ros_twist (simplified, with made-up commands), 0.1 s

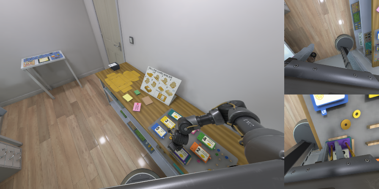R 310 -263 28, 0 0 -100, 55 -84 0, 22. L 349 468 570, 0 0 -100, 0 -100 0, 110. Base. Head -7 46. Camera 130 -10 818, 69 -9 -72, -12 -99 0

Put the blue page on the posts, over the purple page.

right_twist: {linear: {x: 0.000, y: 0.000, z: 0.130}, angular: {x: 0.00, y: 0.00, z: 0.00}}
right_gripper: {position: 0.022}
left_twist: {linear: {x: 0.000, y: 0.000, z: 0.000}, angular: {x: 0.00, y: 0.00, z: 0.00}}
left_gripper: {position: 0.110}
cmd_vel: {linear: {x: 0.000, y: 0.000}, angular: {z: 0.00}}
head: {pan: 0.00, tilt: 0.00}
